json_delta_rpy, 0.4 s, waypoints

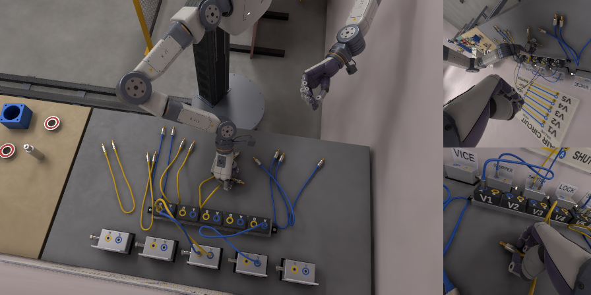R 448 -504 0, 34 8 -94, 31 -95 4, 5, tips 18 33 105, 18 62 106, 6 43 73, -10 40 65, -21 39 59. L 539 -250 332, 54 -84 3, 72 48 50, 0, tips 14 -46 122, 22 -51 126, 4 -49 125, -13 -51 122, -28 -53 109. Base. Camera 658 -797 1184, -26 29 -92, 76 65 -1

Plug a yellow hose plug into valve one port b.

{"right": {"position": {"x": 2.7, "y": 1.0, "z": -7.5}, "rotation": {"roll": 0.0, "pitch": -0.1, "yaw": 0.0}, "grip": 0.08, "thumb": {"thumb_x": 0.0, "thumb_y": -3.0, "thumb_z": 1.9}, "index": {"index_x": 0.0, "index_y": 1.8, "index_z": 2.0}, "middle": {"middle_x": -0.2, "middle_y": 0.1, "middle_z": 0.3}, "ring": {"ring_x": 0.0, "ring_y": 0.0, "ring_z": 2.2}, "little": {"little_x": -0.1, "little_y": 0.0, "little_z": 1.1}}, "left": {"position": {"x": -0.3, "y": 0.2, "z": 0.2}, "grip": 0.01, "thumb": {"thumb_x": 4.3, "thumb_y": -21.7, "thumb_z": -10.9}, "index": {"index_x": -2.8, "index_y": 16.3, "index_z": -7.3}, "middle": {"middle_x": 1.1, "middle_y": 5.1, "middle_z": -2.7}, "ring": {"ring_x": 0.0, "ring_y": -0.9, "ring_z": 0.0}, "little": {"little_x": 0.1, "little_y": 0.0, "little_z": 0.0}}, "base": {"forward": -0.1, "left": 0.0, "turn_left": 0.0}}
